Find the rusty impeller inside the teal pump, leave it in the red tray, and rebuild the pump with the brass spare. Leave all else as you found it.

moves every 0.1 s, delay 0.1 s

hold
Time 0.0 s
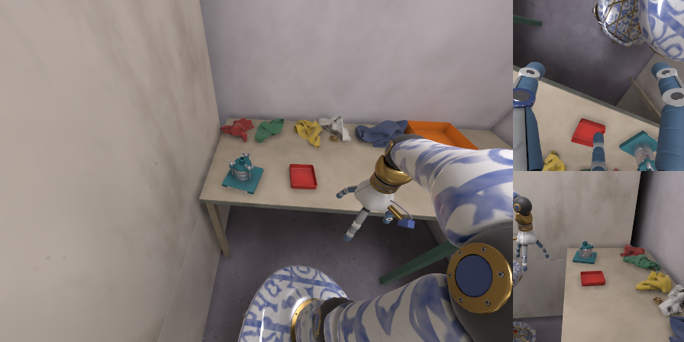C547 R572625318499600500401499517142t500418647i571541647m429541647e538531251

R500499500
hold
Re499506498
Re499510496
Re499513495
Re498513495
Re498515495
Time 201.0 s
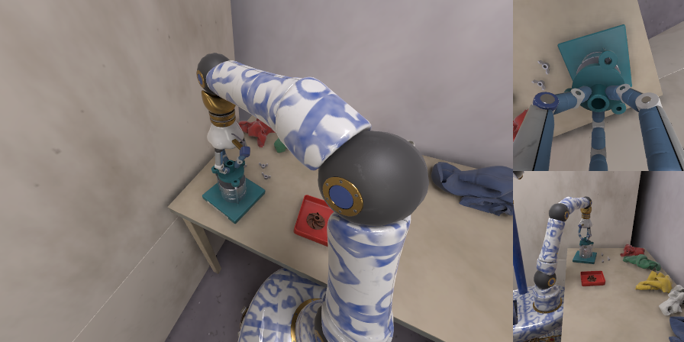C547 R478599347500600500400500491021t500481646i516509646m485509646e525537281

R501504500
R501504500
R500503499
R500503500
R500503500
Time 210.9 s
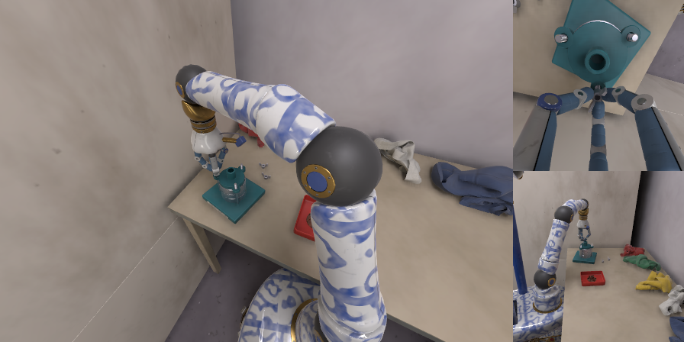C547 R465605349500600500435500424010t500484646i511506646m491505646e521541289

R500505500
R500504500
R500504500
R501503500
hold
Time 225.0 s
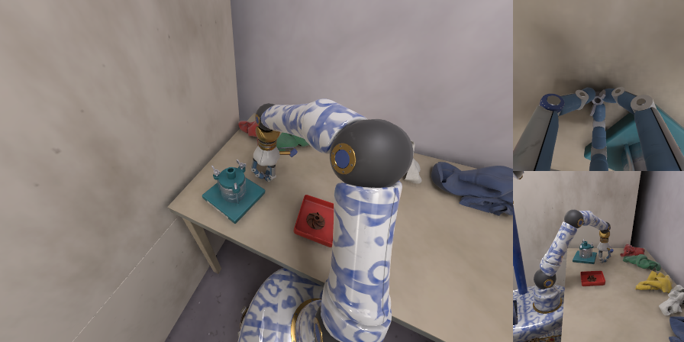C547 R507634367500600500449500414011t500486647i510507646m488508646e535543296

R500487500
R500475500
R500463500
R500455498
R498452496t500510495i493493496m507492496
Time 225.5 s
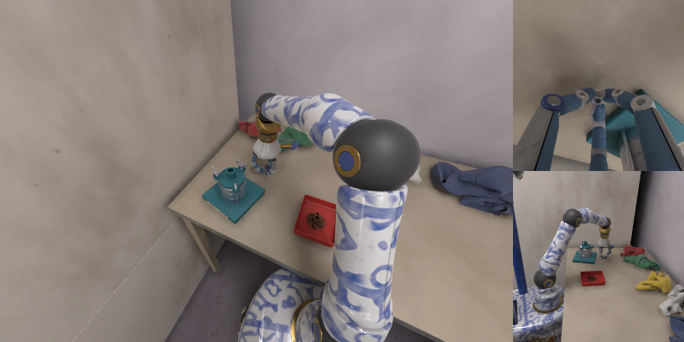C547 R506622367500600500449500414011t500486647i510507646m487508646e535541292

R495456494i492492495m508491495
R493463491t500512494i491492494m510490494
R490471487
R487478482i491492494
R483484476m509491494
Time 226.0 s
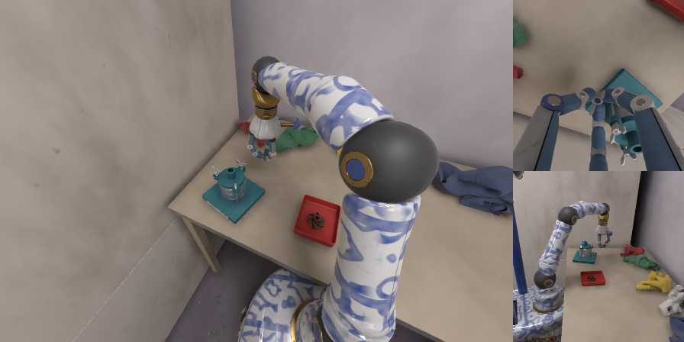C547 R503602363500600500449501414011t500486647i510507646m487507646e534538286

R479489470
R474493464
R470496459
R470500460
R474503465499500501500
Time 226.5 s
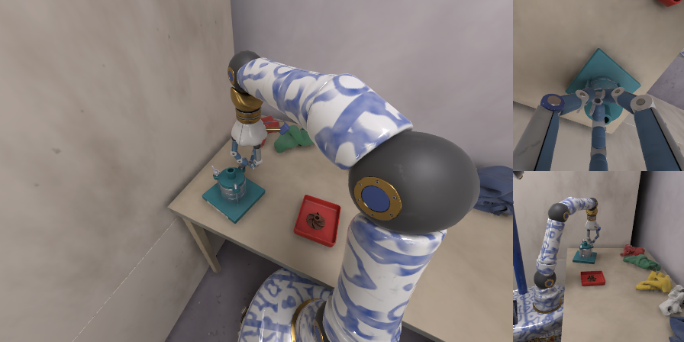C547 R489598345501600501449501414011t500486647i510507646m487507646e532534274

R482507475
R490510485
R496509494i492491494m509490494
hold
hold
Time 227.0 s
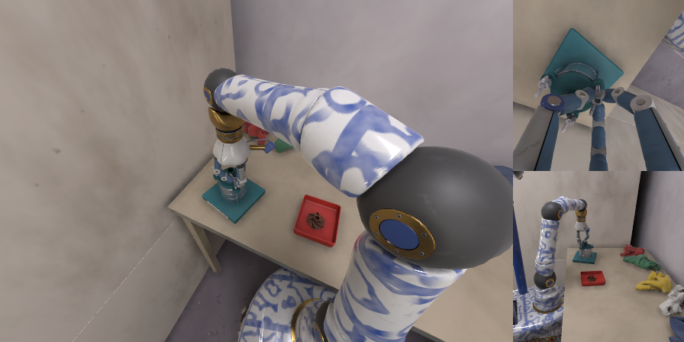C547 R483602335500600500449500414011t500486647i510506646m487507646e531533270

hold
Rt500513493i493492495m508490494
R500500500
R500500501
hold
R500500500
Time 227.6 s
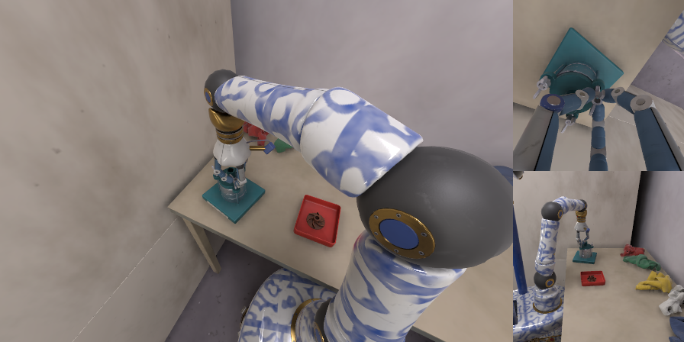C547 R483602336500600500449500414011t500486647i510506646m487507646e531533271

hold
R500500500
hold
R500502500
R500504500i494492496
R500505500
R500504500501500500500
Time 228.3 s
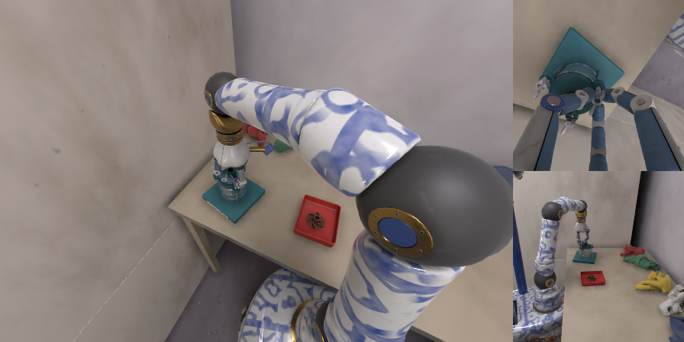C547 R482603336500600500449500414011t500486647i510506646m487507646e531533271

R500504500
R500504500
R500505500
R500499500
R501496500i495492496m507490495
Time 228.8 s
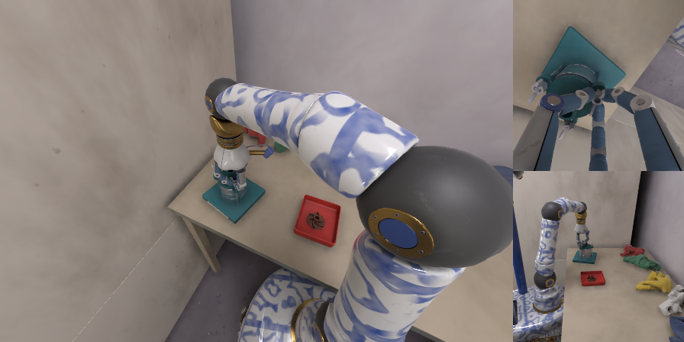C547 R482605336500600500449500414011t500486647i510506646m487507645e531533270

hold
hold
hold
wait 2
R501502500499500500500
R501503500
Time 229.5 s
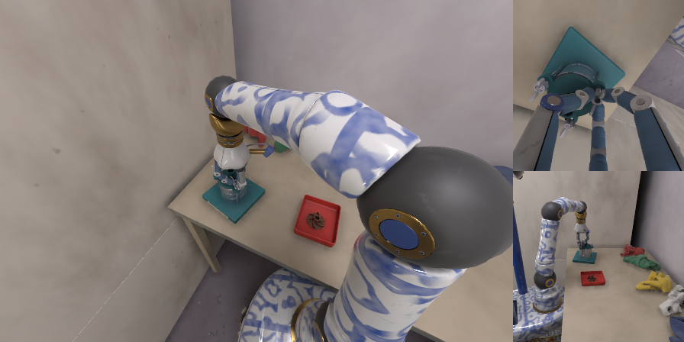C547 R482605336500600500449500414011t500486647i510506646m487507645e531533271

R500504500
R500505500
R501505500
R501503500
hold
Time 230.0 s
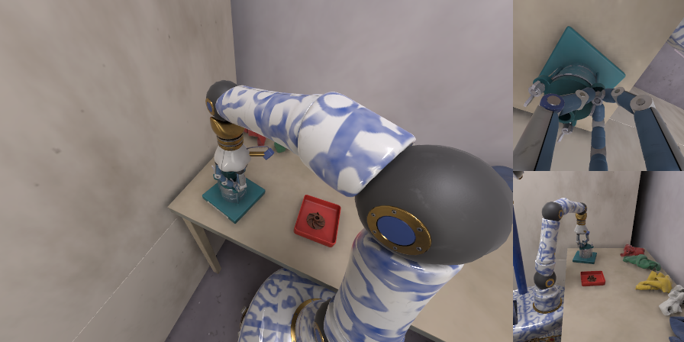C547 R482607335500600500449500414011t500486647i510506646m487507646e531533271

Rt499514492i496491496
hold
hold
R501501500
hold
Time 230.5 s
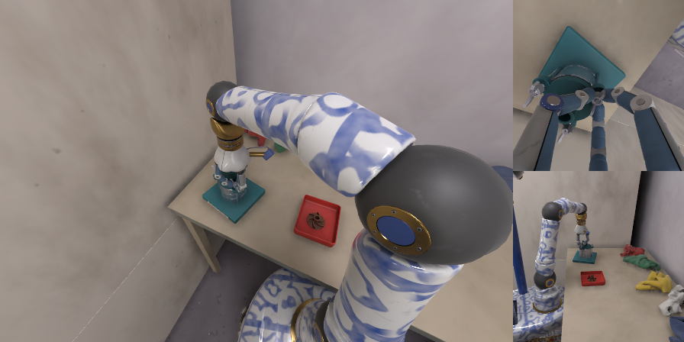C547 R482607335500600500449500414011t500487646i510506646m487507646e531533271

R501499500
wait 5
Rt500510495i497494497m506493496
R501499501500499499500t500503498i499498499m502497499
Rt500499500i501500500m499500500
Rt500499500i501500500m499500500
Rt500498500i502500500m498500500
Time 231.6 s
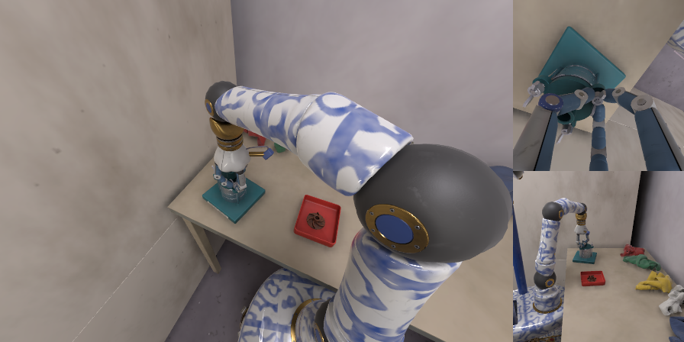C547 R482607336501600499450500414015t500485646i511508646m485509646e531534271

Rt500498500i503500500m498500500
R500499500t500494500i507503500m495502500
R500498500t500489500i514506500m488506500
R500492500501502500500t500489500i515507500m486507499
R500486500501507500500i509504500m492504500
R499485500500523501500i503501500m499501500
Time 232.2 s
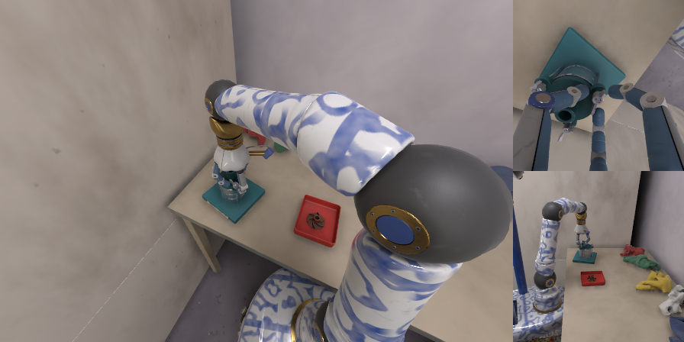C547 R482605336501600500448501415041t500473646i524514646m474515646e531533270

R498488502500539501500m502499501
R498490503500546500500t500499500
R497492504500547500500
R496493505500546500500
R496493506500541501500
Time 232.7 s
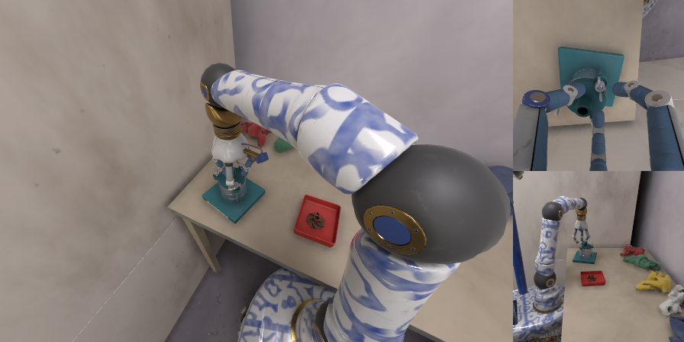C547 R481599337501600500404501471042t500471646i525514646m475515647e530534272

R497496504500525501500
R499498501500509500500
hold
hold
Rt500501500i500500501
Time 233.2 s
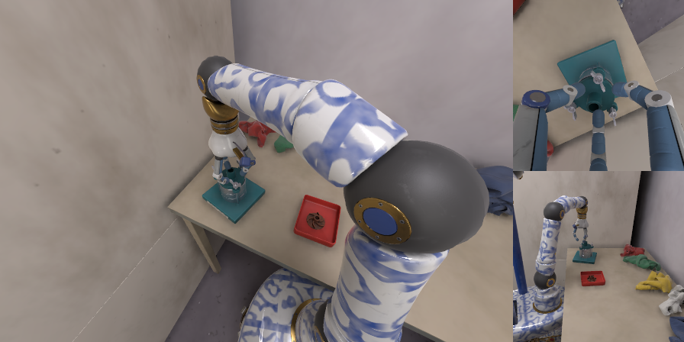C547 R480597338501600500400501501042t500471646i525514646m475515647e529534273

Rt500510502i498500503m502499502
Rt500529500i496500506m503498506
Rt500547492i490498507m508495507
Rt500550483i488497506m510494506
Ri490497503m508495503
hold
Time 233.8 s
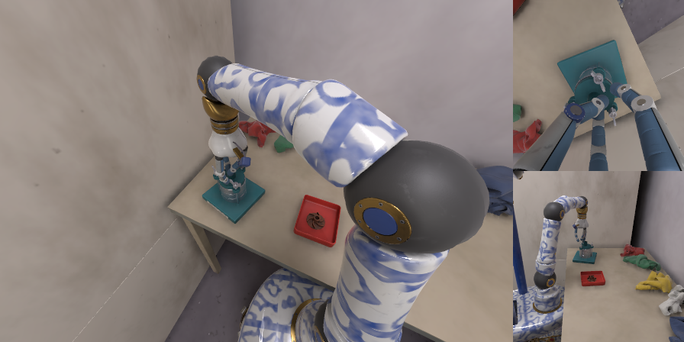C547 R480597338501600500400501501029t500522638i518514656m481511656e529534273

Rt500504497m503497499
Rt500496503i497498497m504497496
Rt500488508i496496485m505497485
Rt500477512i499496467m502500468
Rt500477511i507500459m495504460
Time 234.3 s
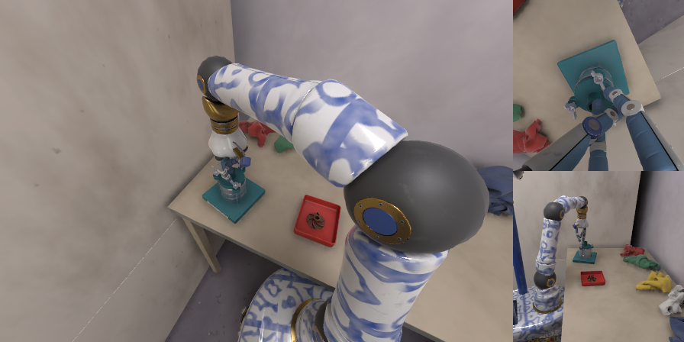C547 R480597338501600500400501501014t500524637i507508647m491504646e529534273

Rt500481509i509503468m492505469
Rt500485507
Rt500492503i503503497m497503497
Rt500495501i501501498m499501498
R501500501t500497501m499501498
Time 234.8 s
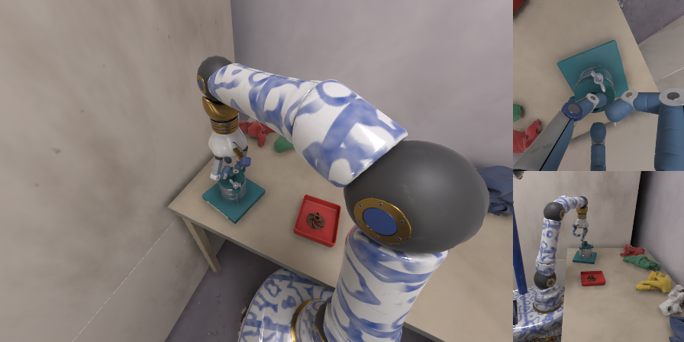C547 R480597338501600500400501501011t500502646i516509610m484509611e529534273

R506503501
R511506501
R513510500
R511514500
R506516500
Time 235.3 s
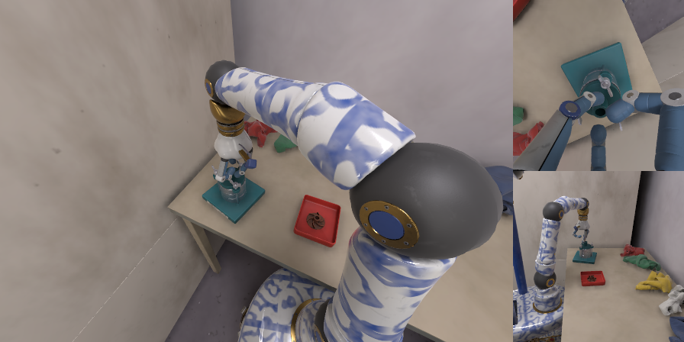C547 R484601339500600500400500501010t500500647i516509608m483510608e531534271

R503514500
R502508497
R503502493
R502500488
R499499486
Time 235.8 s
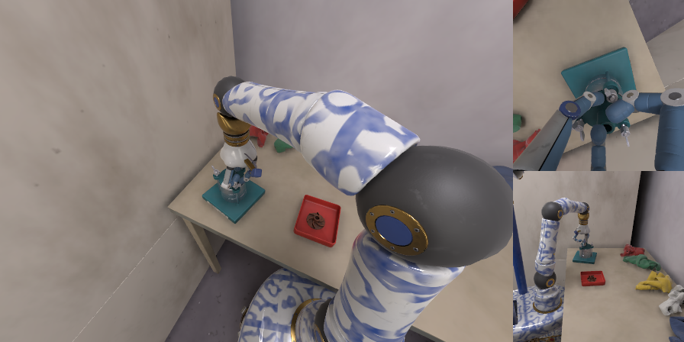C547 R486605337500600500400500501010t500500647i516509608m483510608e531533269

R493500485
R487500486
R480500493
R477500503
R481500513t500503498
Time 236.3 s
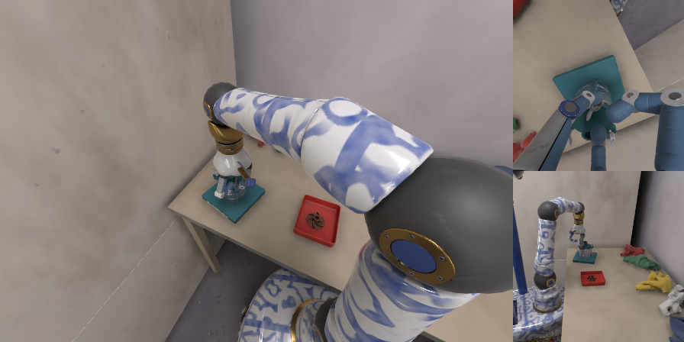C547 R480605331501600500400501501011t500497648i516509608m483510608e530533269

R489500521
R502500524t500504498
R513501521t500503498
R522501511
R526501500t500497501
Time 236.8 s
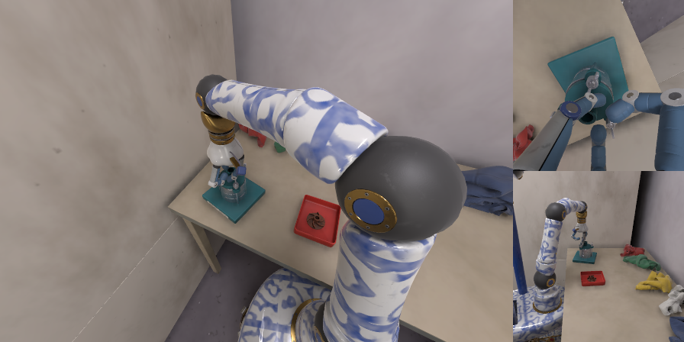C547 R480605341501600500400501501013t500505644i516509608m483510608e529535276

R521501488
R512501480t500495503
R499500476t500496503
R488499479t500496503
R479500489
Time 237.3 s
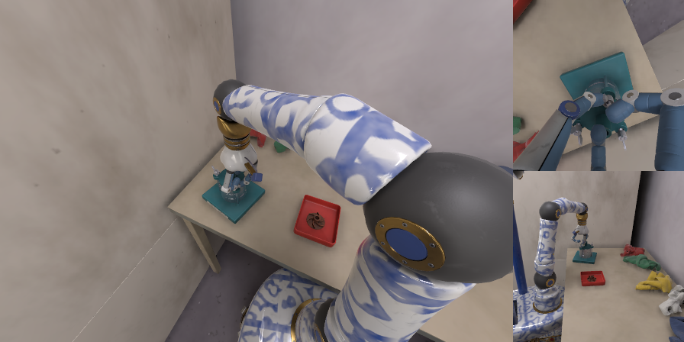C547 R485606333500600500400500501010t500499647i516509608m483510608e531532266

R476500501
R480501513
R488501521t500504498
R501500524t500505497
R513500522
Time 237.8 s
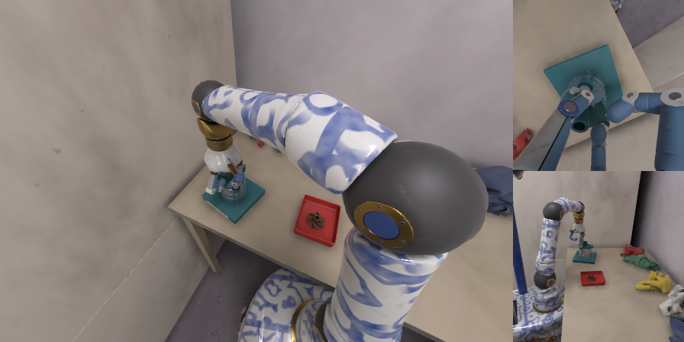C547 R476606337501600500400501501011t500498648i516509608m483510608e528535276

R522501513t500502499
R525501501
R521501488t500496502
R513500479t500496502
R500500476t500496502
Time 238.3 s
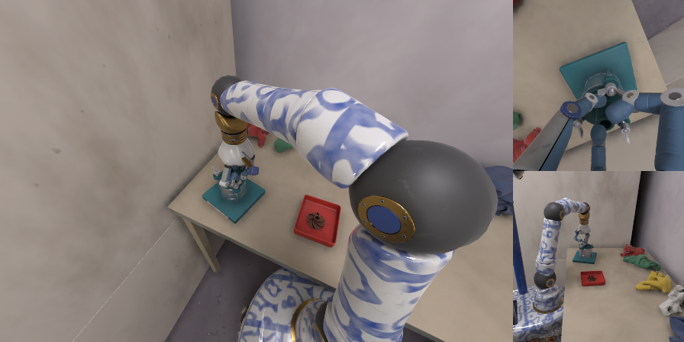C547 R486606338500600500400500501011t500502645i516509608m483510608e531533269

R488500479t500497502
R479500489
R476500500
R480500512
R488500521500500501500t500504498
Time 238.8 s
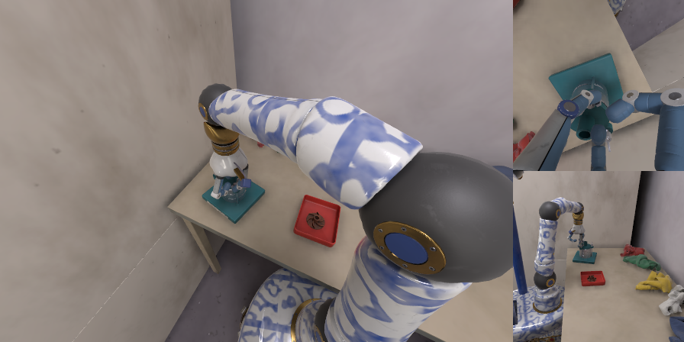C547 R478606332501600500400501501012t500496649i516509608m483510608e529534272

R501500524t500505497
R512500522t500505497
R521501514
R525502502
R522501488t500496502
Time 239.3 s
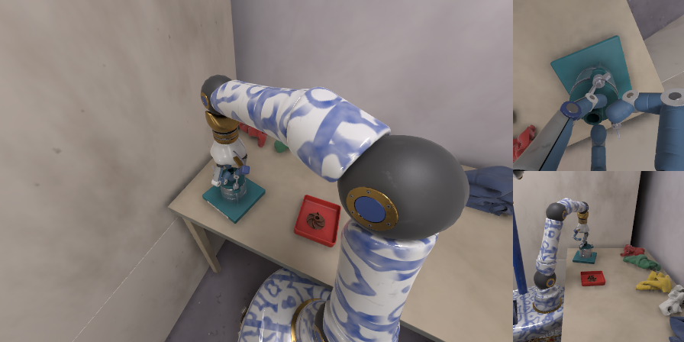C547 R482606341500600500400500501013t500505644i516509608m483510608e530534274

R514500480t500495503
R501500477t500495503
R489500479t500496503
R479500487
R476500499
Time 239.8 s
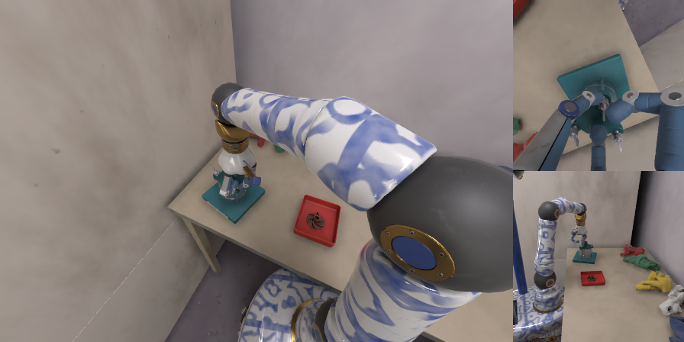C547 R483606331500600501400500501012t500497648i516509608m483510608e531533267

R480501512
R487500520t500503498
R499500523t500504498
R511500522t500504497
R520500515t500503498
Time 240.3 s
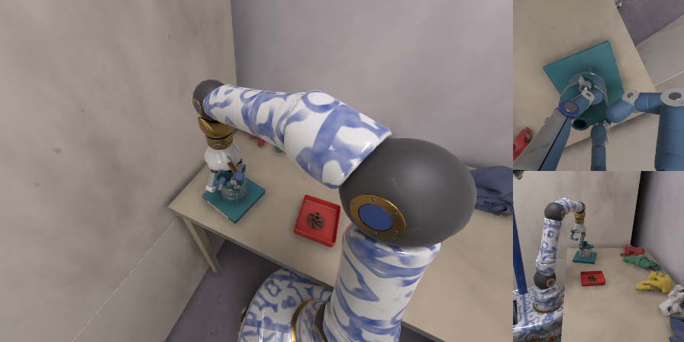C547 R477606338500600500400500501010t500500647i516509608m483510608e529535277

R525502504
R522501492
R514500486t500496502
R505500485t500496502
R501500488t500496502
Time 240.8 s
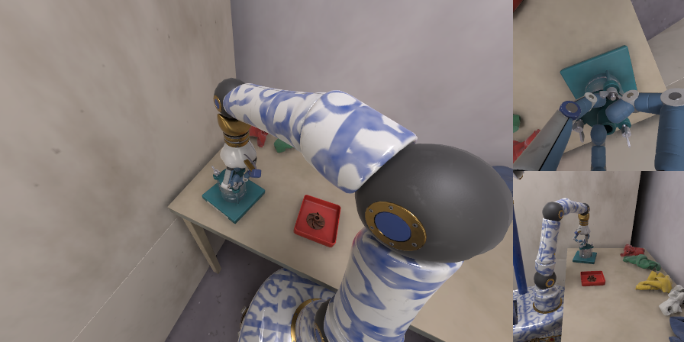C547 R486607337500600500400500501011t500502645i516509608m483510608e532533269

R499500493t500497502
hold
hold
hold
R500500498t500501500
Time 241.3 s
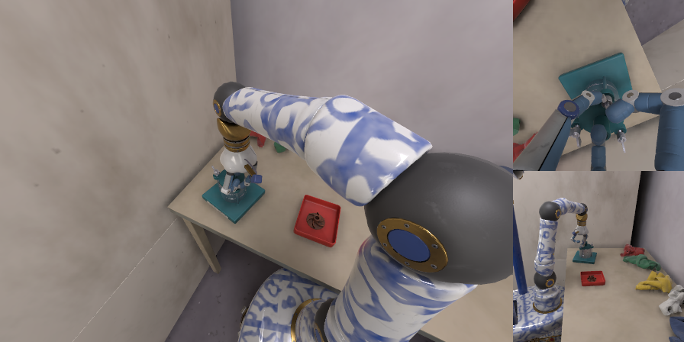C547 R486607335500600500400500501011t500498648i516509608m483510608e532533268

R499500496
R497500495t500502499
R496499495
R496499495
R496500495t500503499
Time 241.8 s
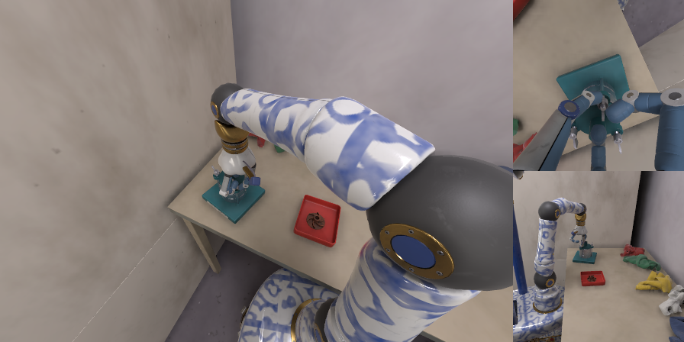C547 R485607332500600500400500501011t500498648i516509608m483510608e531533266

R495500496t500504498
R494500497
R494500498
R493500498t500505497
R493500499
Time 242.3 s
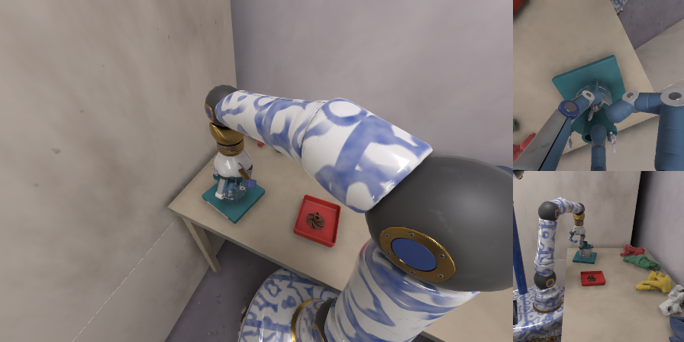C547 R482607331500600500400500501011t500497648i516509608m483510608e531533267

R493500500t500507496
R493499501
R492499501t500508496
R492500502t500509495
R501500499500500500500
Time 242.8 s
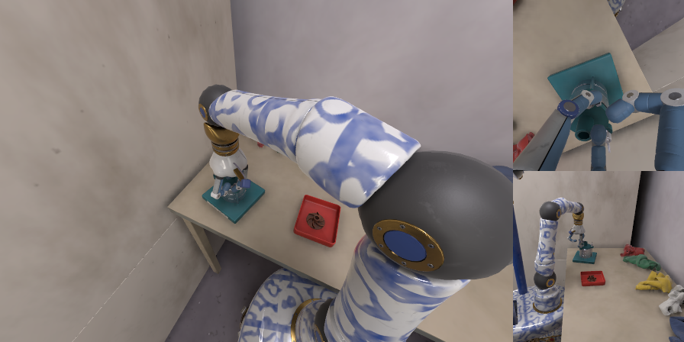C547 R480607332501600500400501501011t500497648i516509608m483510608e530533269

Rt500510495
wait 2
Rt500503498
Rt500502498
R500499500t500501499
R502498500500500501500t500500499
R504494500
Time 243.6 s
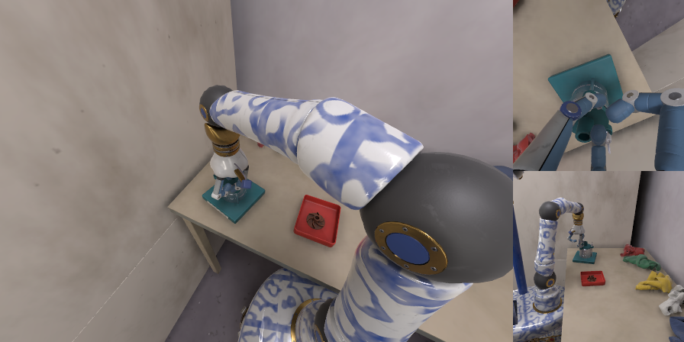C547 R481607331500600500400500501012t500503645i516509608m483510608e531533267

R503487501t500499500
R501481503501497500500t500497502
R501480510500491500500
R501484519500482500500
R500490530500470500500t500499501
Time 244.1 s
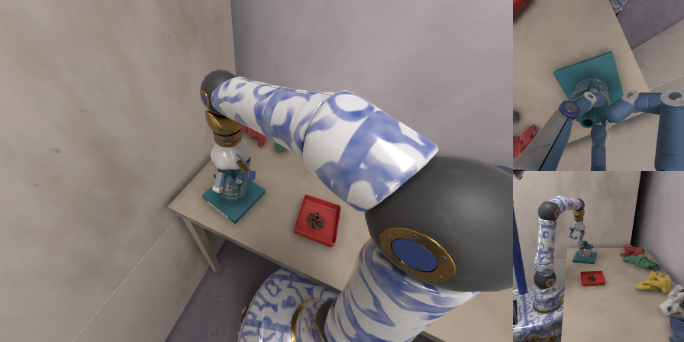C547 R482599334499600500400499492010t500501646i516509608m483510608e531533270

R500494537500461499500
R500498541500456499500
R500501538501460500500
R501502531501471500500
R501502521501483500500
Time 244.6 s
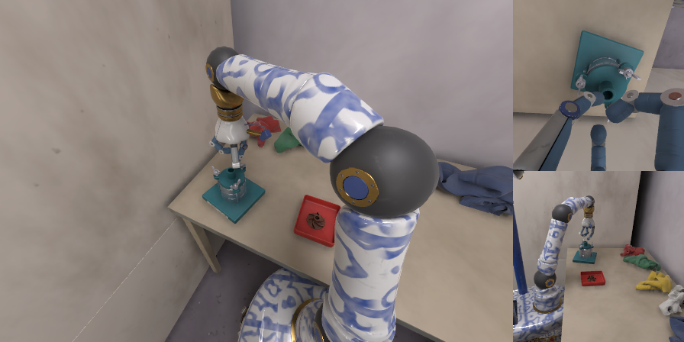C547 R482597353500600500428500431010t500500647i516509608m483510608e529539287

R500502510501492500500
R500500502
R500499500
hold
R499503498
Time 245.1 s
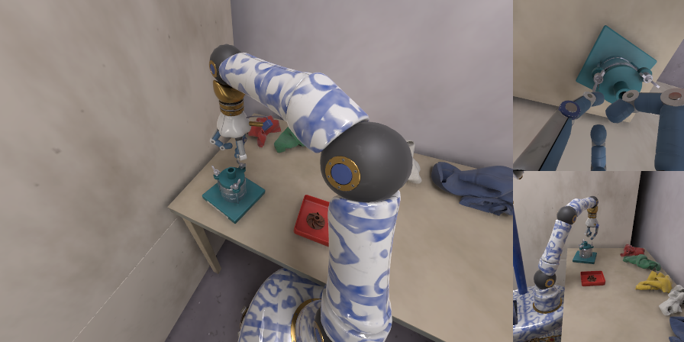C547 R482597357500600500436500423010t500500647i516509608m483510608e529540290

R495509493
R493514491
R495518494
R498517499
R498510504
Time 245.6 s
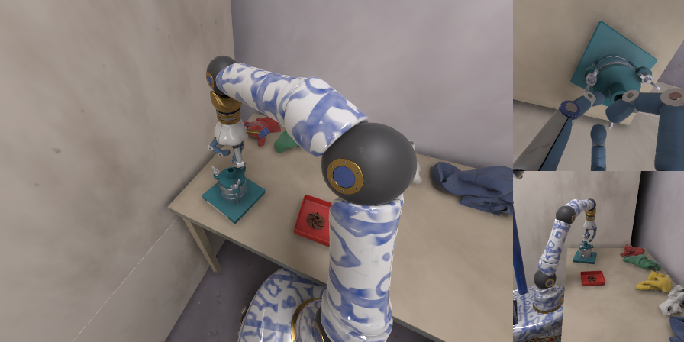C547 R480604354500600501436500423010t500500647i516509608m483510608e529540288

R499502508
R500500513t500498501
R505501515
R511501515t500496502
R518501511t500495502
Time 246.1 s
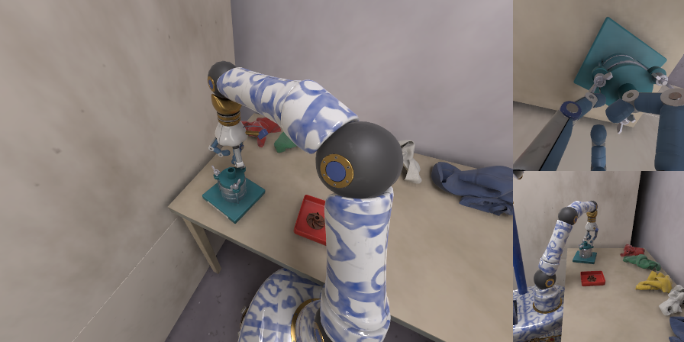C547 R481605359500600500436500423011t500503645i516509608m483510608e529542293

R523501502t500495502
R522500491t500496502
R515499481
R504499477t500499501
R492499478
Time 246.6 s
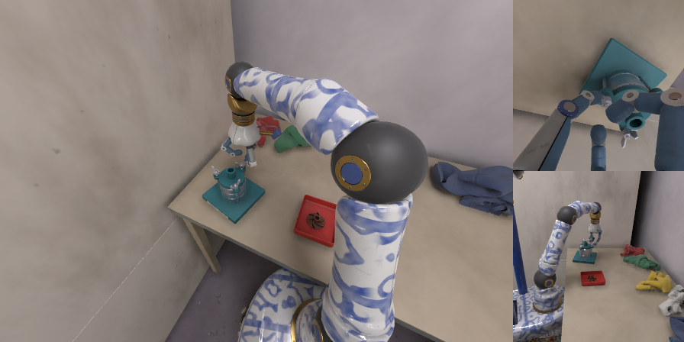C547 R490606356499600501436500423012t500496649i516509608m483510608e532538285

R482500485t500503499
R476500496t500505498
R477500507499500500500t500506497
R483500518t500506497
R494501524t500505497
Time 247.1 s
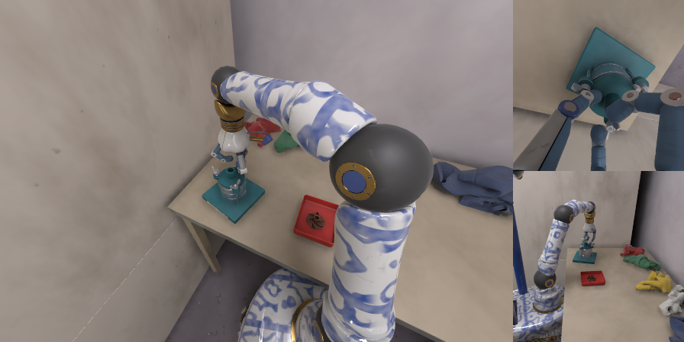C547 R481605353500600500435500424010t500499647i516509608m483510608e529540289

R506502524
R518501517t500498501
R524501506t500496502
R523501494t500495503
R516500483t500494503
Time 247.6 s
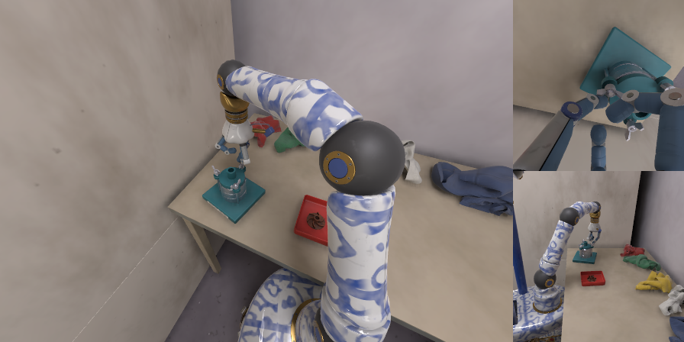C547 R487606360500600500436500423012t500504644i516509608m483510608e531540290

R506500477t500495503
R493499477t500498501
R482499484
R476500495t500503499
R477500507t500505498
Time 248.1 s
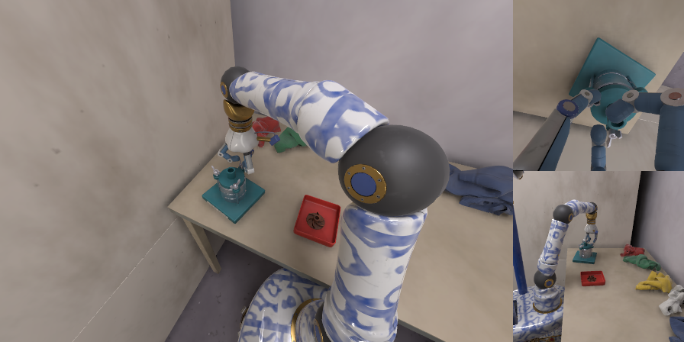C547 R485606351500600500435500424013t500495649i516509608m483510608e531538285

R483500518t500506497
R493501524
R506502524t500501499
R518501518
R524501506t500496502
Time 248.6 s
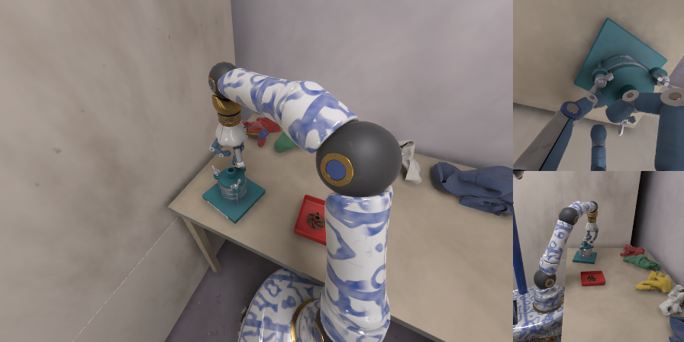C547 R482606360500600500436500423012t500504644i516509608m483510608e529542293

R523501494t500495503
R516500483t500495503
R506500478
R494499477
R483499483
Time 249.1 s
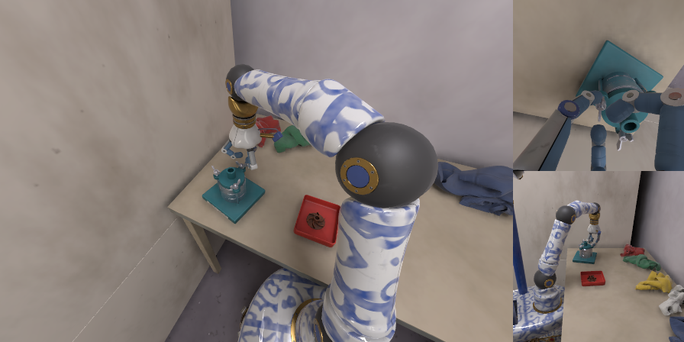C547 R489606354500600500435500424012t500496649i516509608m483510608e532537284

R476500494t500503498
R477500507t500505497
R483500518t500505497
R493500524t500505498
R505502524
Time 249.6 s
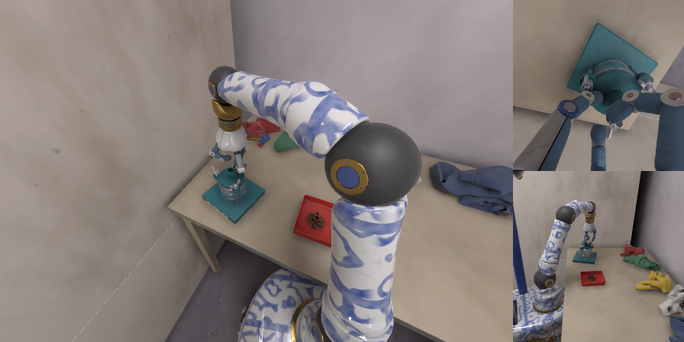C547 R480606355500600500436500424011t500502645i516509608m483510608e529541292

R517502518t500498501
R524501507t500496503
R524501496t500495503
R517500485t500494503
R507500478t500495502
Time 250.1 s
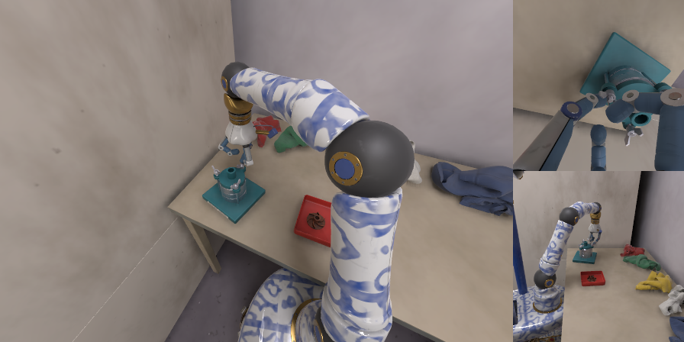C547 R489606359500600500436500424011t500502646i516509608m483510608e532539288

R494500477
R484500483
R478500494t500503499
R478500504
R483500514t500505498
